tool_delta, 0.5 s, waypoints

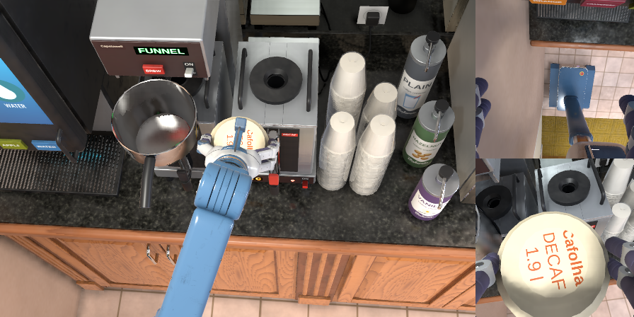R -71 951 458, 5 74 67, 98 9 -17, 102, tips 0 -61 146, 12 58 147, -12 57 147. L -775 1025 472, 0 100 0, 100 0 -8, 126, tips 0 75 145, 12 -74 147, -12 -74 147. Camera 1513, -7 91 41, 100 8 0

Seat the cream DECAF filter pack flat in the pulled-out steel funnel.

R523379493515502475485t500507501i500494501m500494501 L500500500
